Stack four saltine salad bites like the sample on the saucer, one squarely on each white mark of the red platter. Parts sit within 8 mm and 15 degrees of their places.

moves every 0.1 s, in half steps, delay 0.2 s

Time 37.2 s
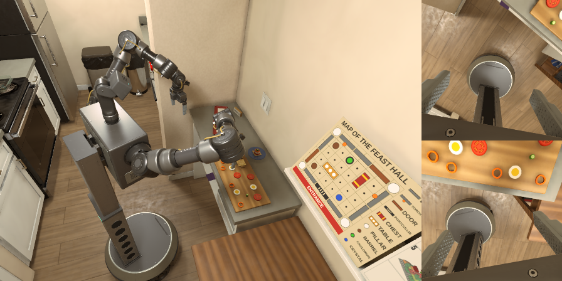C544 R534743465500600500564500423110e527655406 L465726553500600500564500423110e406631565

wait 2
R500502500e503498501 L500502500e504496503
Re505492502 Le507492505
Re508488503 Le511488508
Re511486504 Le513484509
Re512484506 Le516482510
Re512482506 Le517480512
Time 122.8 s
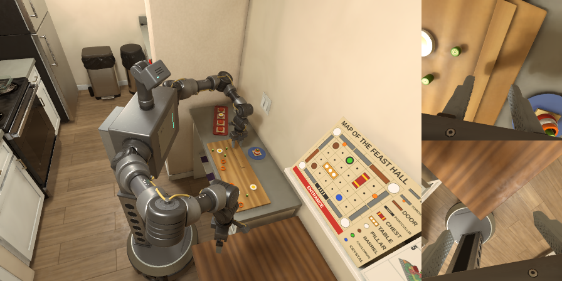C544 R526743361500600500481500402110e483646327 L562792541500600500591500541047e533697586

L528502391
L528500391
L528498391
L527498389
L527500389
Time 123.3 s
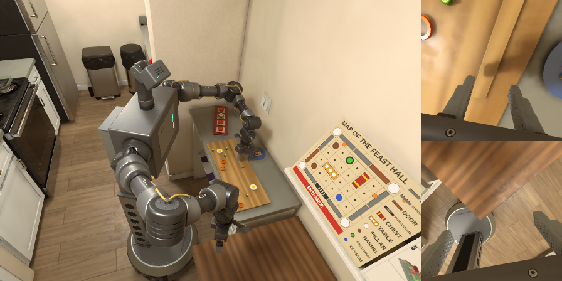C544 R526743361500600500481500402110e483646327 L569792512500600500591500541047e547699562

L527500389
L528500391
L527502398
L523504409
L518504427
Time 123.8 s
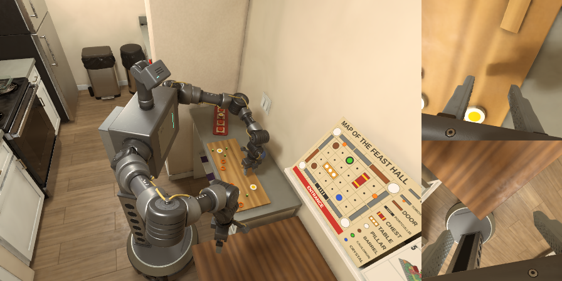C544 R526743361500600500481500402110e483646327 L576792486500600500591500541047e552700533

L513502445
L508502470
hold
hold
hold
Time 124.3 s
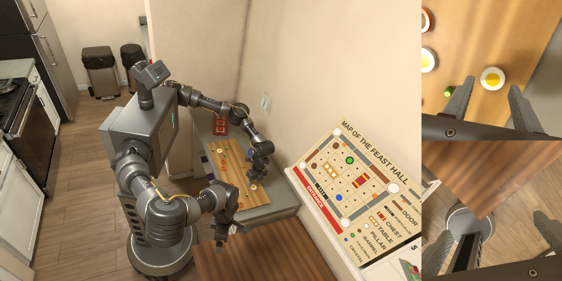C544 R526743361500600500481500402110e483646327 L581793465500600500591500541047e551701512

hold
L500518500
L500534500
L500538500
L501528502500500500497
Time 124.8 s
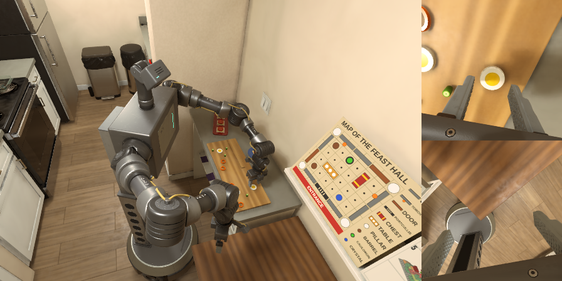C544 R526743361500600500481500402110e483646327 L581793465500600500591500541047e550702512

L501518502
L500510500
L499502498499498498497
hold
L498500501500500500497
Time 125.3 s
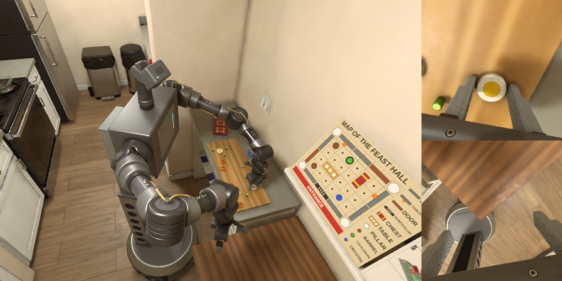C544 R526743361500600500481500402110e483646327 L581801466500600500591500541044e549706509

L501500502
hold
hold
hold
L498484501
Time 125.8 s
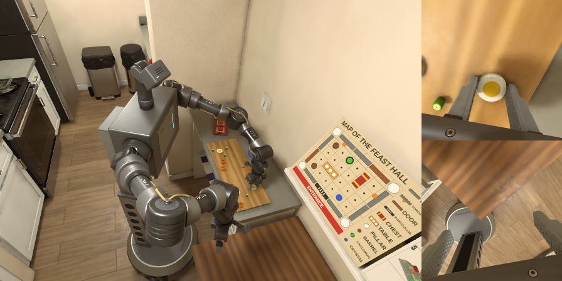C544 R526743361500600500481500402110e483646327 L581801465500600500591500541039e549706510

L498470505
L495466527
L488470554500498500500
L483476584
L478484602500498500500
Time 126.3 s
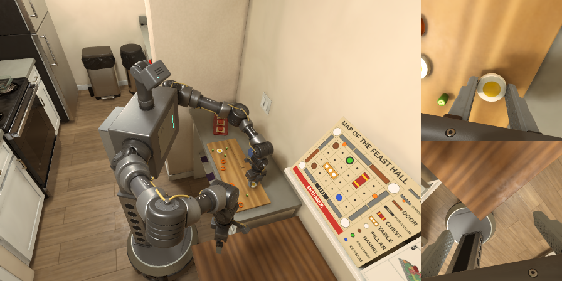C544 R526743361500600500481500402110e483646327 L580796469500600500591500541039e551703514

L475494610
L475498610501498502500
L474500608
L475500605498498501500
L476500607498498501500
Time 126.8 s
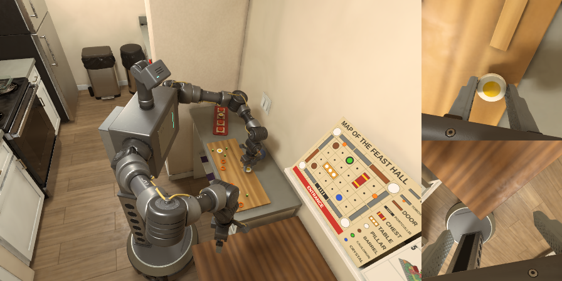C544 R526743361500600500481500402110e483646327 L575793493501600500591499542039e551701543

L477500609500496500500
L475500610
L475500610e457484591
L476500607501498502500e456482583
L476500607
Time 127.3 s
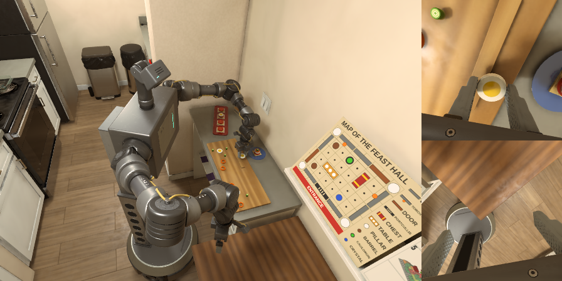C544 R526743361500600500481500402110e483646327 L568793524501600500589500545039e543699570

L476500607500498500500
L477500609500498500500
L475500610500498500500
L474500608
L476500607500498500500
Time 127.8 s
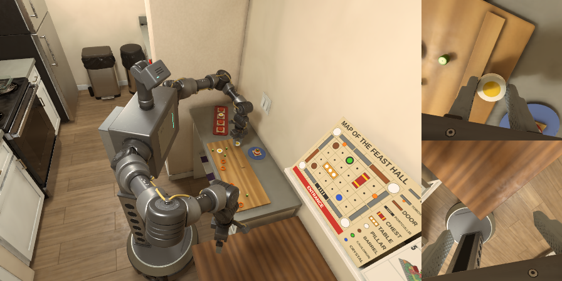C544 R526743361500600500481500402110e483646327 L562793552500600500589500546039e529696592

L476500607500496500500
L475500610
L476500607
L476500607502498499500
L476500607
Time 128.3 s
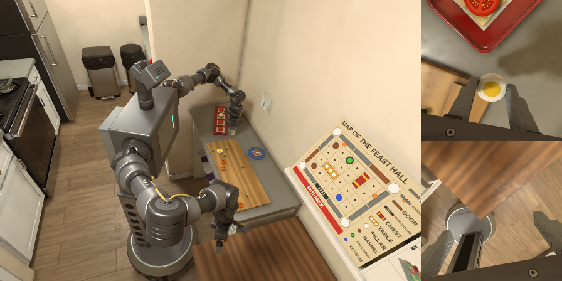C544 R526743361500600500481500402110e483646327 L556793578500600500588500548039e513692607

L475498610500498500500
L477498609500498500500
L476500607500496500500
L476500607
L476500607
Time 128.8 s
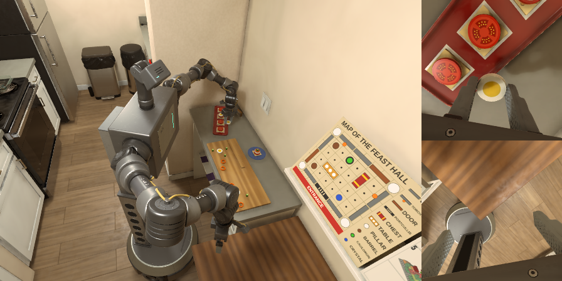C544 R526743361500600500481500402110e483646327 L550793606501600500587500549039e500689614

L477500609502498499500
L474500608
L476498607500498500500
L477500600501498502500
L482500591e536516483
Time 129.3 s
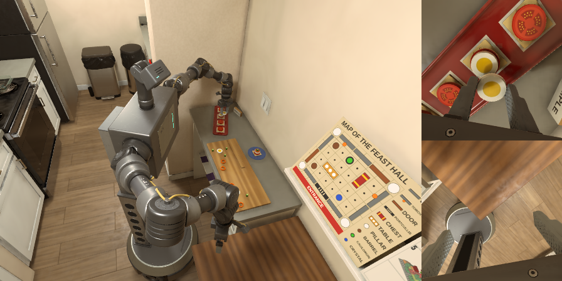C544 R526743361500600500481500402110e483646327 L544793635501600500586500551039e495689616

L485500574502498499500e532520484
L491498555e526522485
L492500528
hold
hold
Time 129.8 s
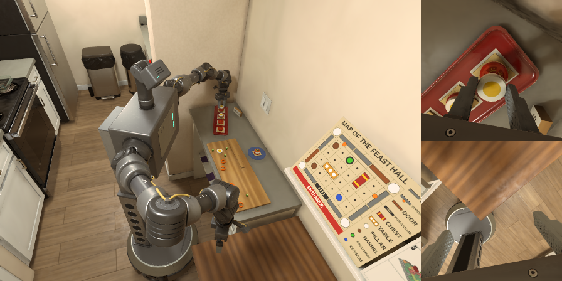C544 R526743361500600500481500402110e483646327 L539793657500600500585500552039e502695612

L500500500
hold
hold
L500516500
L500530500
L500532500
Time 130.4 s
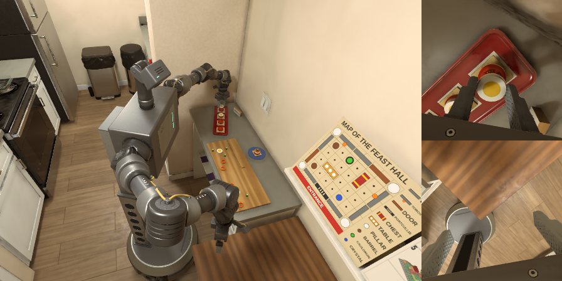C544 R526743361500600500481500402110e483646327 L539793658501600500585499552039e503695612

L500524500
L502514499
L500504500500498500508
hold
L500500500
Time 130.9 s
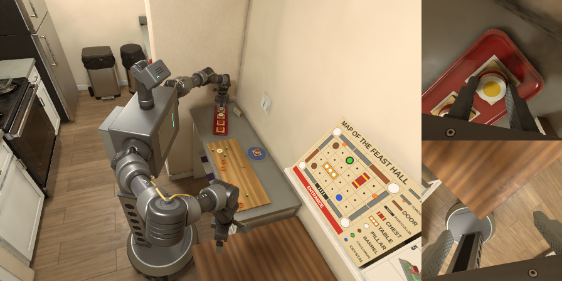C544 R526743361500600500481500402110e483646327 L539799658500600500585500552039e505700610

hold
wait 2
L500486500
L500474496
L500468473500502500500
L504472443
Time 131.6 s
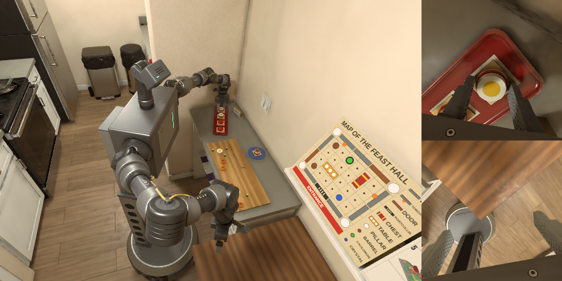C544 R526743361500600500481500402110e483646327 L539799658500600500585500553047e505700610

L506478415500504500500
L508484396500504500500
L509490385498506501500
L510498382
L511502384498504501500
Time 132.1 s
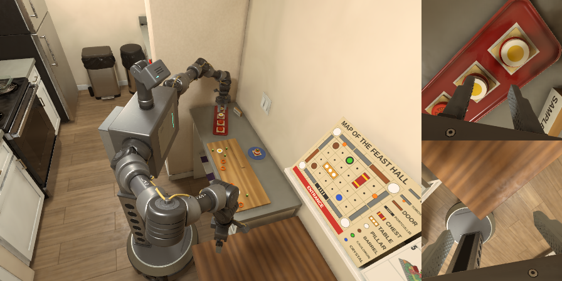C544 R526743361500600500481500402110e483646327 L540793645500600501586499551047e494689617

L509502385498504501500
L509500385498504501500
L509500385500504500500
L508500387500504500500
L510500387498504501500
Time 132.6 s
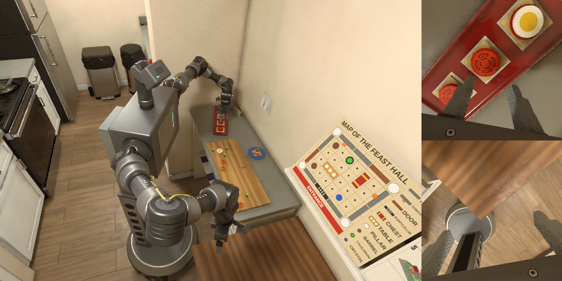C544 R526743361500600500481500402110e483646327 L542792614500600500588500548047e493687617

L510500387498504501500e550510476
L509500385498506501500e559510470
L510500387e560512467
L509500385500504500500e565516460
L510500387500504500500
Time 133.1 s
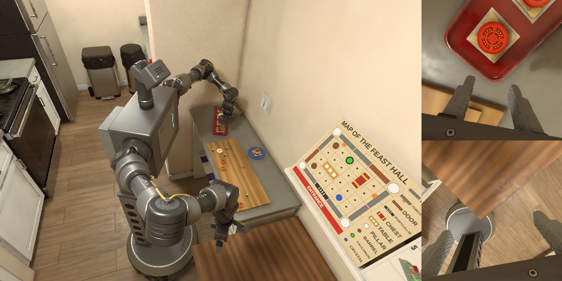C544 R526743361500600500481500402110e483646327 L545792585500600500590500545047e504690612

L509500385500504500500
L509500385500504500500
L509500385500504500500
L510500387498504501500
L510500387498504501500
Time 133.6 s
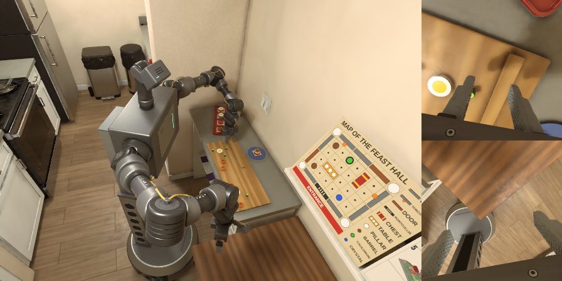C544 R526743361500600500481500402110e483646327 L548792552500600500591500541047e522695599

L510498387500504500500e567512408
L509498385500506500500e568500396
L509498385e562490395
L508500387500504500500e554496390
L508500387500504500500e546496387
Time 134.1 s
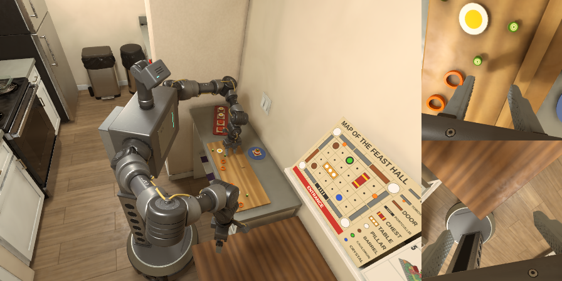C544 R526743361500600500481500402110e483646327 L550792522500600500593500537047e540699576

L510500387500504500500e539488383
L510498387500504500500e529494386
L510498387500504500500e520502388
L508500387499504498500e512506390
L509502389499504498500e504506389
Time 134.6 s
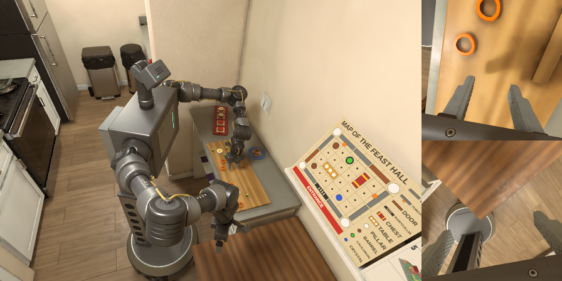C544 R526743361500600500481500402110e483646327 L553792492500600500594500534047e551697546

L508502392500504500500e497506397
L507502403498504501500e493504403
L507504421497504499500
L504504445499504498500
L501502471
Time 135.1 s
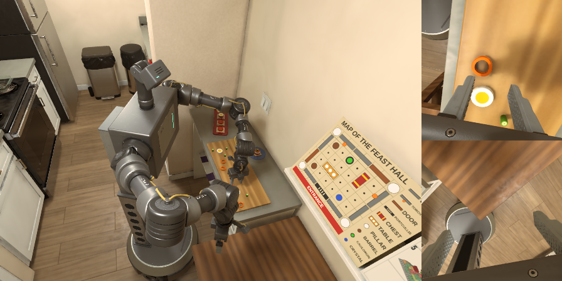C544 R526743361500600500481500402110e483646327 L555793463499600500595500530047e552698518

hold
hold
hold
L500500500
hold
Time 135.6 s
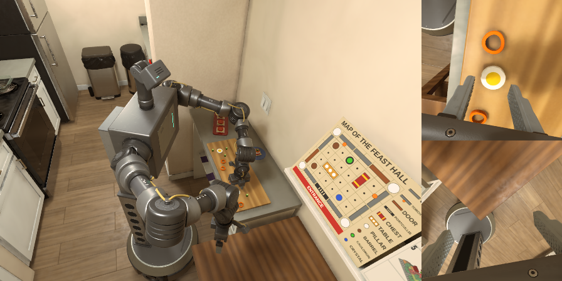C544 R526743361500600500481500402110e483646327 L555793456500600500596500529047e551698510

L500510500
L500528500
L500538500
L500534500
L501522502500500500497
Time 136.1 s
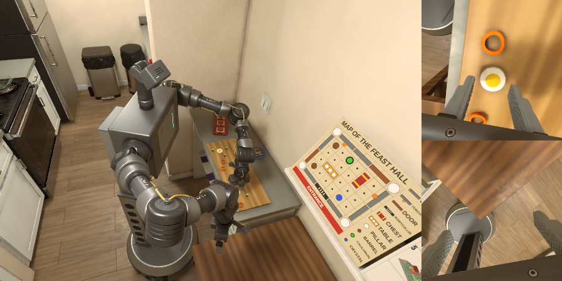C544 R526743361500600500481500402110e483646327 L555796456500600500596500529047e550700510

L500512500500500500496
hold
L500500500500500500497
hold
L501500502500500500497
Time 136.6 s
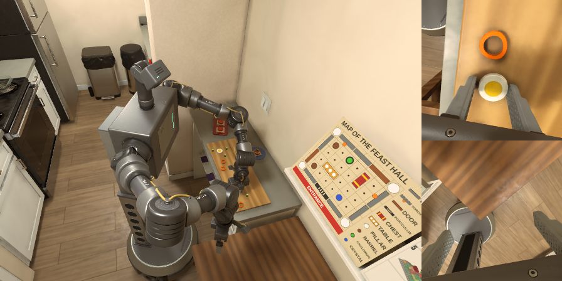C544 R526743361500600500481500402110e483646327 L555801456500600500596500529043e549704509

hold
hold
hold
L498486501
L498470505500500500496
L497464526500500500509
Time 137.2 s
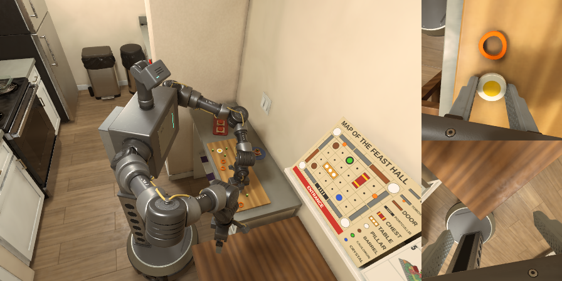C544 R526743361500600500481500402110e483646327 L556801456500600500596500529038e549704509

L493470554
L490478585
L488486604
L488492613
L487498611
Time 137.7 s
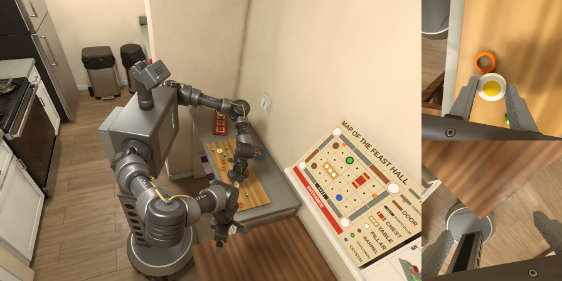C544 R526743361500600500481500402110e483646327 L554794466500600500596500529038e552699520

L487500611
L486500609
L487500611
L487500611
L487500611
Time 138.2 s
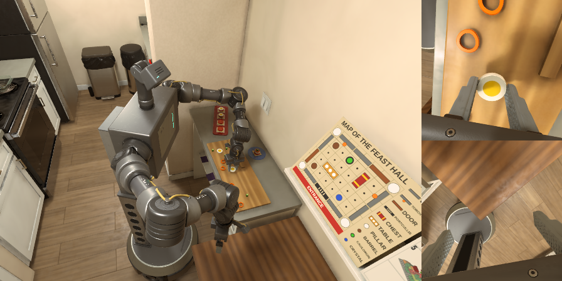C544 R526743361500600500481500402110e483646327 L551793492500600500596500529038e551697549

L487500611e458482602
L487500611
L487500611
L487500611
L487500611
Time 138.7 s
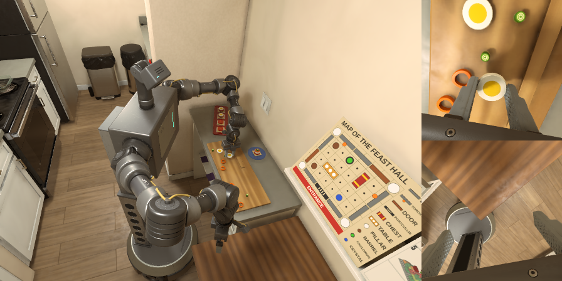C544 R526743361500600500481500402110e483646327 L548793524500600500596500529038e541694576

L487500611
L487500611
L487500611
L487500611
L487500611
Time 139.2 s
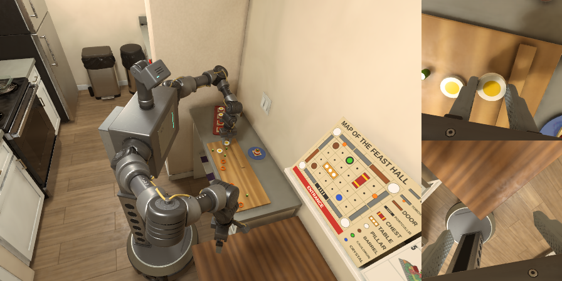C544 R526743361500600500481500402110e483646327 L544793553500600500596500529038e522691599

L488500608
L486500609
L487498611
L488498608
L488500608
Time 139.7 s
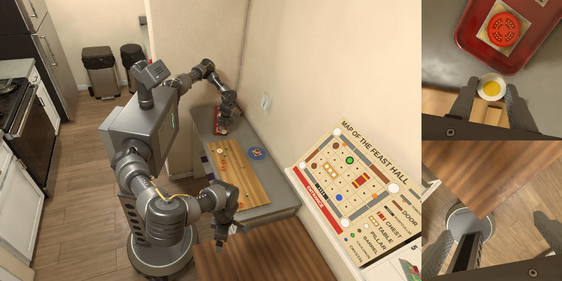C544 R526743361500600500481500402110e483646327 L541793582500600500596500529038e502688613

L488500604
L490500594
L492500575
L493500554
L496500529
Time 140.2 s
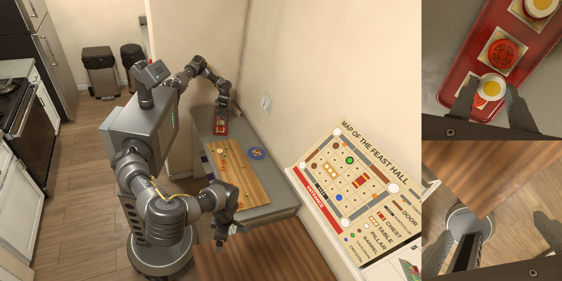C544 R526743361500600500481500402110e483646327 L538793607500600500596500529038e490686619

L498498510
L500498500
hold
hold
hold
